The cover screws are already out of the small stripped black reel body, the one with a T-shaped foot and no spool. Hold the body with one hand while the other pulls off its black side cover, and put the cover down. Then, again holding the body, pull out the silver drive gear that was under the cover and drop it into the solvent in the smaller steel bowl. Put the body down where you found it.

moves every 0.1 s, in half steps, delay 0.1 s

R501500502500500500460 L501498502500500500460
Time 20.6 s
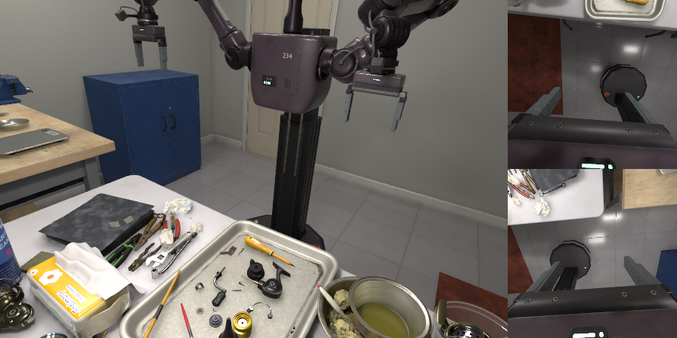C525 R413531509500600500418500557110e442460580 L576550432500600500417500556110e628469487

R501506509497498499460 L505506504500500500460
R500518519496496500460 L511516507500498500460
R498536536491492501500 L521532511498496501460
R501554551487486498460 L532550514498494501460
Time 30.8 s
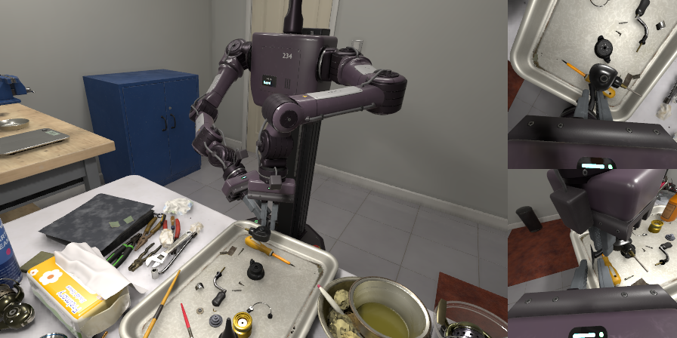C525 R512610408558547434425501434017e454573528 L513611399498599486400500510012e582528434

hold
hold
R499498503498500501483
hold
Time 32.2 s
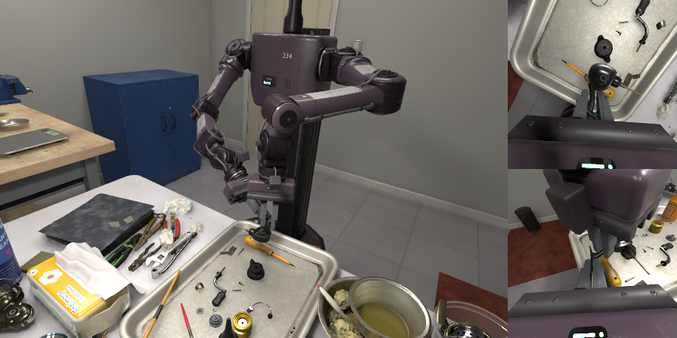C525 R512610408558547434425500434003e455573528 L513611399498599486400500510022e581528434

L502494503
L500490504
L500480504e495482499
L500468507e493466497
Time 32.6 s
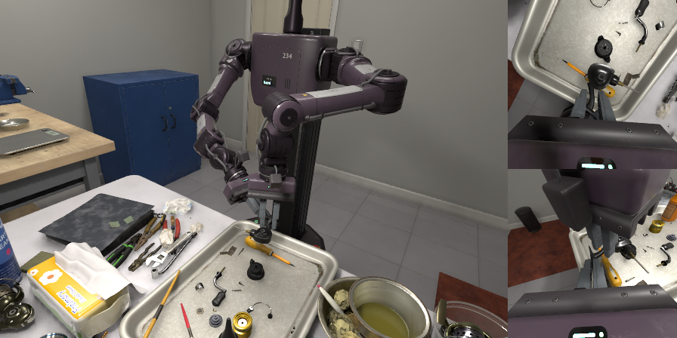C525 R512610408558547434425500434003e455573527 L513608399498599486400500510019e582527434

L497460502500500500509e492462498
Re502502496 L493460492e480464498
L488464479501498497500e465462500
L481472469500494496500e447468502
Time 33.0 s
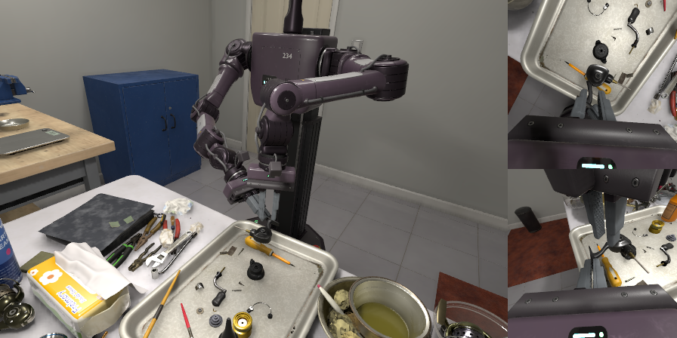C525 R513610408558547434425500434003e455574528 L512601397499599486400500509020e579518433

L480478467e445476503
L485484476499498498500e460486503
L494490487499498498500e472490503
Le485494502
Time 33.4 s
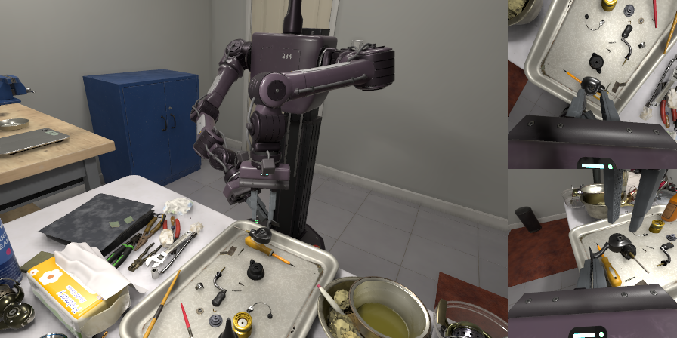C525 R512610408558547434425500434003e455574528 L508598391501599486400502506028e571513434

hold
hold
L499498503
hold
hold
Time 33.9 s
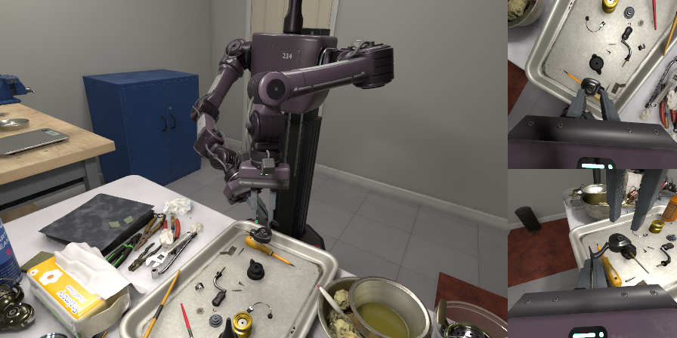C525 R512610408558547434425500434003e455574528 L508598391501599486400502506028e571513434

hold
hold
L499500503
hold
L499498503
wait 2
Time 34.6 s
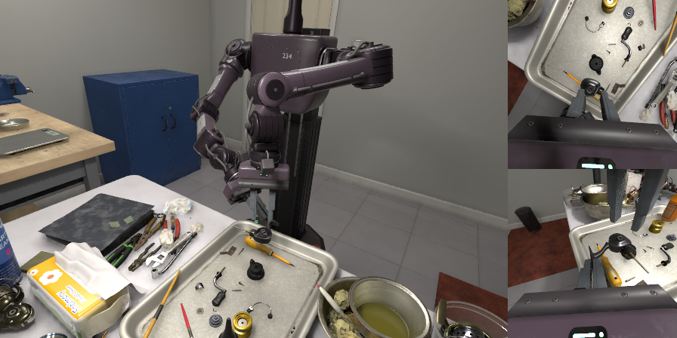C525 R512610408558547434425500434003e455574528 L508598390502599486400502506028e571513434

L501506502
L503514501503498501500
L504524502507496500500e478504502
L504532502509496499500
L503528501505496501500
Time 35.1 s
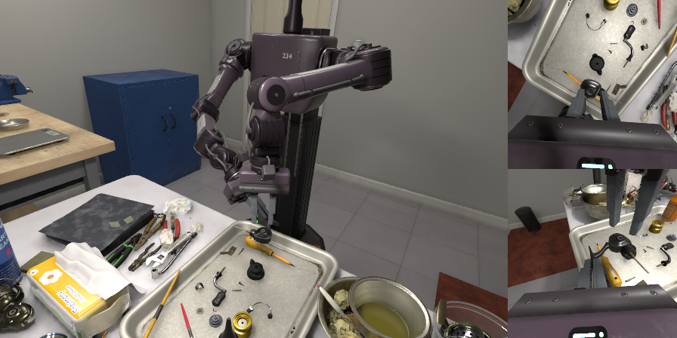C525 R512610408558547434425500434003e455573528 L509602390502599490400502504028e568514434

L504522502504498502500
L504512502
L500508504
hold
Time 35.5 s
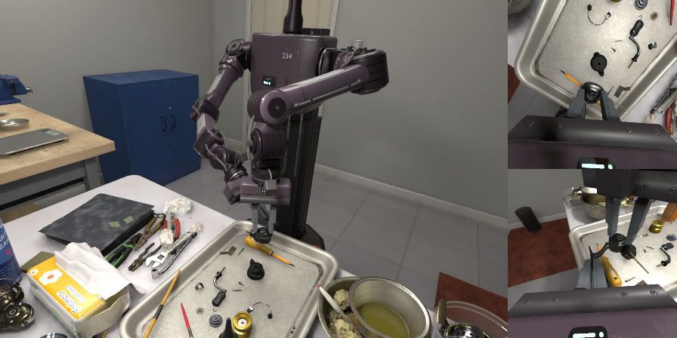C525 R513610408558547434425500434003e455574528 L509607390501600492400501503028e568517434

hold
L502496503499500498472
hold
hold
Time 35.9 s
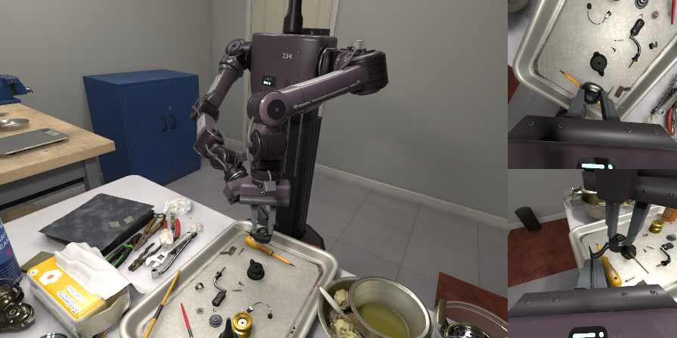C525 R512610408558547434425500434003e455574528 L509607390502600492400502503028e568517434

L499498503
hold
hold
hold
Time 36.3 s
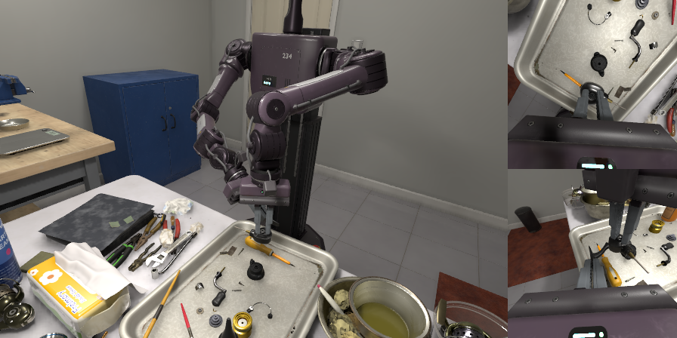C525 R512610408558547434425500434003e455574528 L509607390502600492400502503012e568517434

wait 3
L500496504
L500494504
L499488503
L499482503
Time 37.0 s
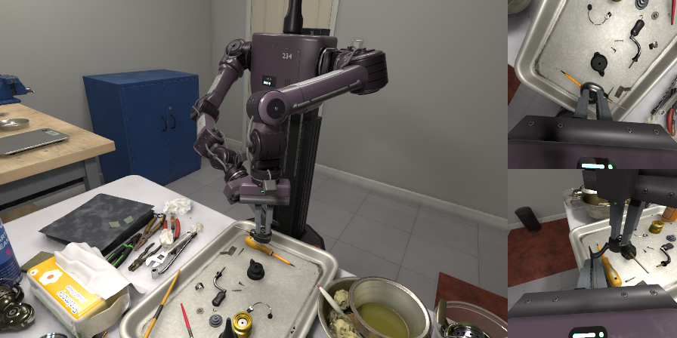C525 R512610408558547434425500434003e455574528 L509605390502600492400502503012e568516434

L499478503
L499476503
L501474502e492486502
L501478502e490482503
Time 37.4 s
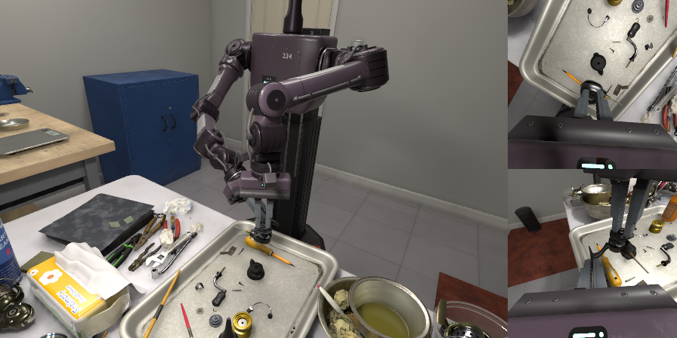C525 R512610408558547434425500434003e455574528 L509601389502600492400502503013e569514434

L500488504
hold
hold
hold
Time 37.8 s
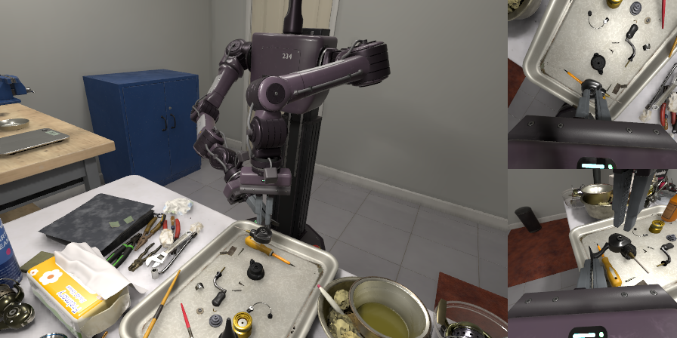C525 R512610408558547434425500434003e455574528 L509600390502600492400502503000e568512435

hold
hold
hold
L500498504500500500526
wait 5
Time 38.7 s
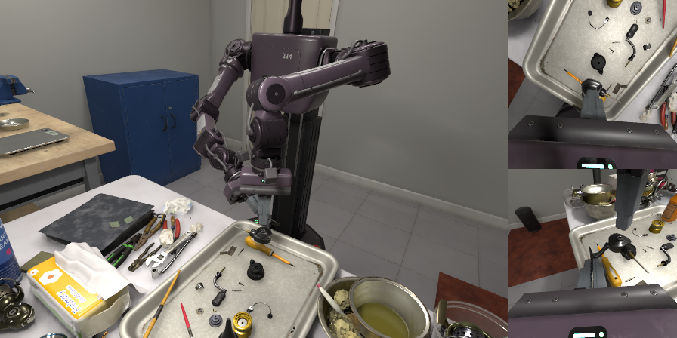C525 R512610408558547434425500434003e455574528 L509600390502600492400502503012e568512435

hold
hold
L499498503
L499504503
L500512504
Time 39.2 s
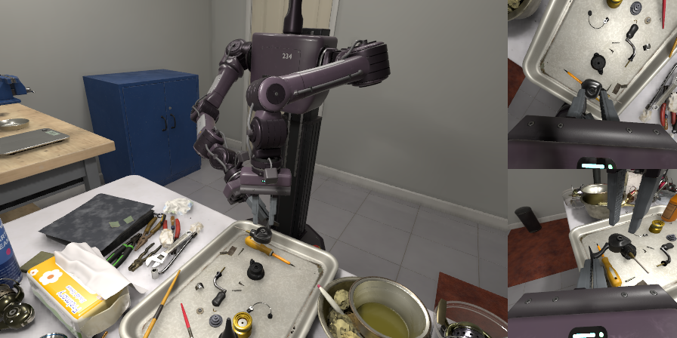C525 R512610408558547434425500434003e455574528 L509601390502600492400502503026e568512435

L502520503
L501524502502500499500
L499520503
L500516504
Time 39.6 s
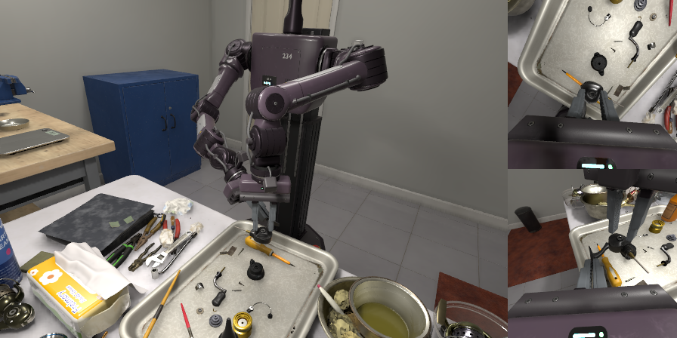C525 R512610408558547434425500434003e455574528 L509606390502600493400502503026e567515434

L500508504
L500504504
hold
hold
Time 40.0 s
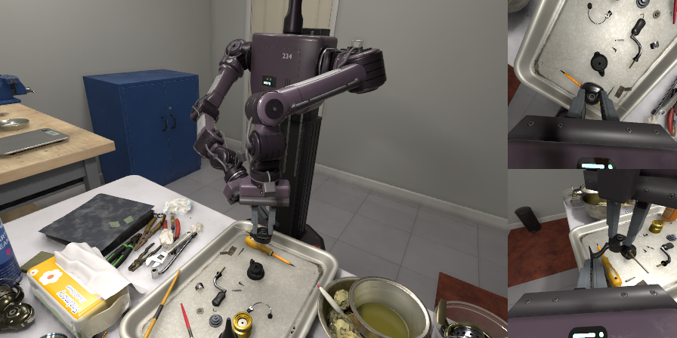C525 R512610408558548434425500434003e455574528 L509607390502600493400502503026e567516434

L499498503500498500474
hold
hold
hold
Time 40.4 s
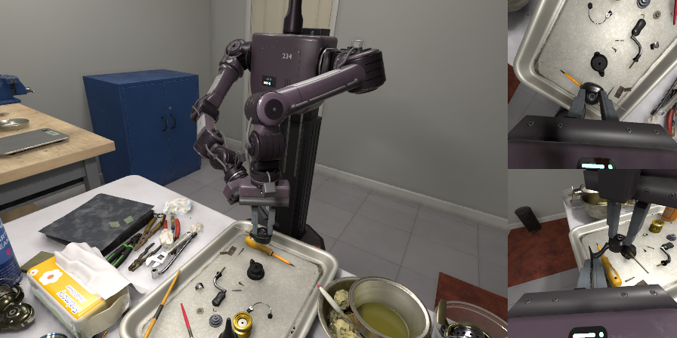C525 R512610408558548434425500434003e455574528 L509607390502600493400502502013e566516434

hold
hold
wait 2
L500496504
L500494504
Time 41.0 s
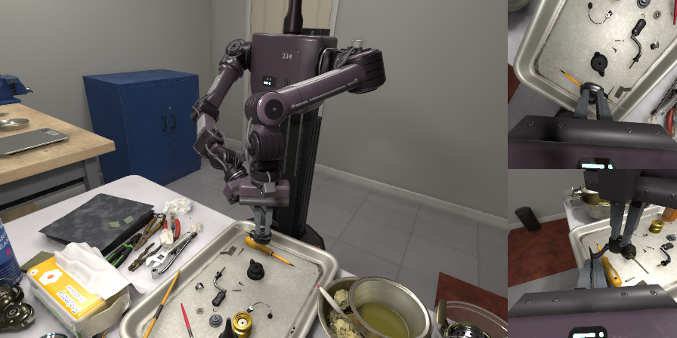C525 R512610408558547434425500434003e455574528 L509607390502600493400502502012e567516434

L501488502
L501482502
L499478503
L499474503
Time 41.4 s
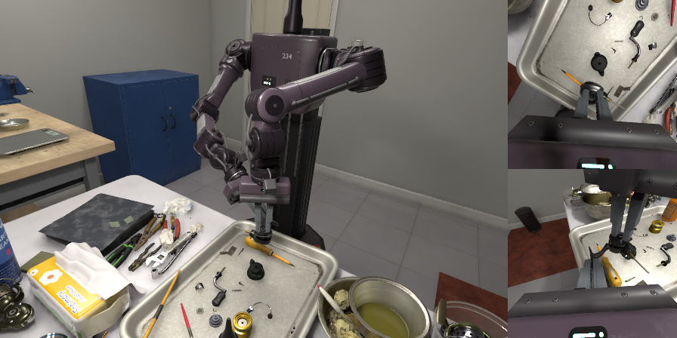C525 R512610408558547434425500434003e455574528 L509604390502600493400502502012e567515434

L499474503
L499480503
L502488503
hold
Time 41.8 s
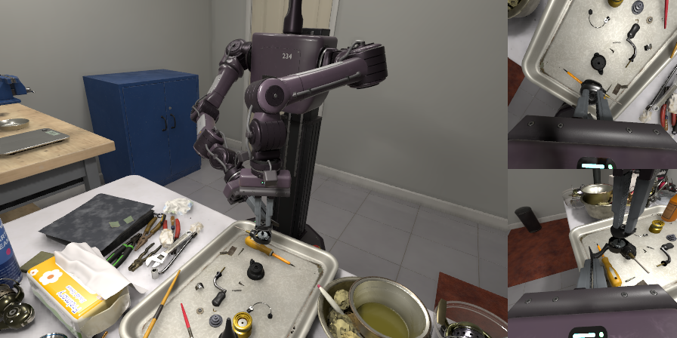C525 R512610408558547434425500434003e455574528 L509600389502600493400502502012e567513435

hold
L499498503
L501498502
L512500497498502501500
L528500492
L551500483497502502500
